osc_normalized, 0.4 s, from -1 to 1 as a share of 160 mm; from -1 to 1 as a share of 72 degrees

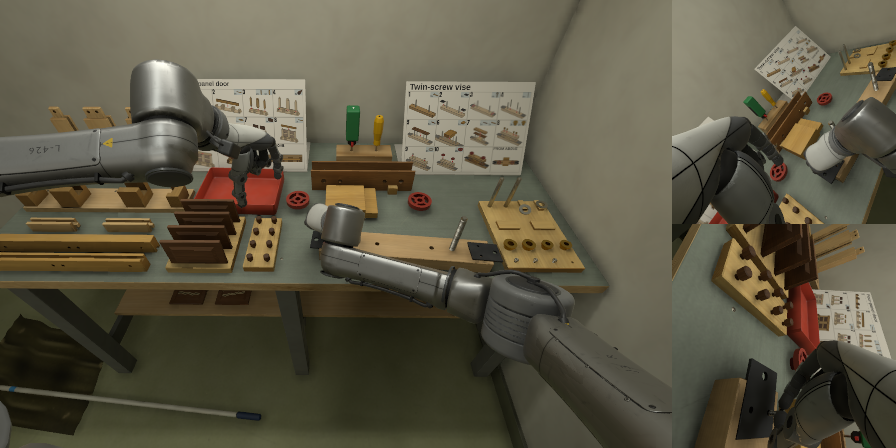R 717 139 863, 51 -25 -83, 43 90 0, 0, tips 18 41 122, 19 61 124, 7 47 74, -11 44 66. L 575 242 1117, 0 -1 -100, -94 34 0, 54, tips 11 -3 134, 16 -99 136, 7 -47 80, -11 -43 71. Base. Head 11 46. Camera 135 18 1508, 68 13 -72, 18 -98 0

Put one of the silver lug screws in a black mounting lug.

[0.010, 0.005, -0.019, 0.000, 0.000, 0.000, 0.99, 0.000, 0.000, 0.000, 0.000, 0.000, 0.000, 0.000, 0.000, 0.000, 0.000, 0.000, 0.000, 0.000, 0.000, 0.000, 0.000, 0.000, 0.000, -0.03, 0.000, 0.000, 0.000, 0.000, 0.000, 0.000, 0.000, 0.000, 0.000, 0.000, 0.000, 0.000, 0.000, 0.000, 0.000, 0.000, 0.000]
